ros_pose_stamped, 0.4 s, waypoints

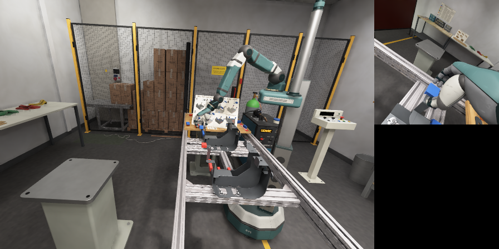R 483 414 125, -9 18 -98, 89 45 0, 40, tips 15 20 124, 21 74 126, 4 75 125. Base. Camera 103 1436 517, 41 -85 -34, -89 -45 5
pose: {position: {x: 0.4834, y: 0.4141, z: 0.1255}, orientation: {x: -0.521, y: -0.847, z: -0.055, w: 0.087}}
gripper: {position: 0.0397}
thumb: {thumb_x: 0.0146, thumb_y: 0.0198, thumb_z: 0.1242}
index: {index_x: 0.0211, index_y: 0.0745, index_z: 0.1258}
middle: {middle_x: 0.0037, middle_y: 0.0746, middle_z: 0.1254}
base: {forward: 0.0000, left: 0.0000, turn_left: 0.000}

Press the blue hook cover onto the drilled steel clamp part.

pose: {position: {x: 0.4949, y: 0.4199, z: 0.1421}, orientation: {x: -0.521, y: -0.847, z: -0.055, w: 0.087}}
gripper: {position: 0.0395}
thumb: {thumb_x: 0.0148, thumb_y: 0.0189, thumb_z: 0.1242}
index: {index_x: 0.0211, index_y: 0.0738, index_z: 0.1257}
middle: {middle_x: 0.0037, middle_y: 0.0740, middle_z: 0.1255}
